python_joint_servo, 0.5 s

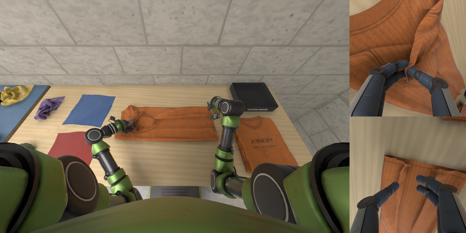R joints 6 2 131 16 -83 160, 518 -232 98, 21 0 -98, -93 -31 -20, 36, tips 0 -27 146, 12 26 147, -12 25 147. L joints 35 -13 126 68 -88 104, 451 277 40, 46 -26 -85, 52 -69 50, 0, tips 0 5 141, 12 -7 144, -12 -7 144. Torso joints 529. Base. Head 0 58. Camera 101 0 721, 53 0 -85, 0 -100 0
right.servo_j([0.102, 0.032, 2.286, 0.283, -1.455, 2.795])
right.gripper.move(0.036)
right.move_thumb(0.000, -0.027, 0.146)
right.move_index(0.012, 0.026, 0.147)
right.move_middle(-0.012, 0.025, 0.147)
left.servo_j([0.617, -0.226, 2.195, 1.184, -1.529, 1.821])
left.gripper.move(0.000)
left.move_thumb(0.000, 0.005, 0.141)
left.move_index(0.012, -0.007, 0.144)
left.move_middle(-0.012, -0.007, 0.144)
torso.move(0.529)
base.move(0.000, 0.000, 0.000)
head.move(0.000, 1.011)

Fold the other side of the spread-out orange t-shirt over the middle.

right.move_thumb(0.000, -0.026, 0.146)
right.move_index(0.012, 0.025, 0.147)
right.move_middle(-0.012, 0.026, 0.147)
left.servo_j([0.633, -0.230, 2.192, 1.196, -1.537, 1.803])
left.move_thumb(0.000, -0.008, 0.135)
left.move_index(0.012, 0.005, 0.139)
left.move_middle(-0.012, 0.006, 0.139)
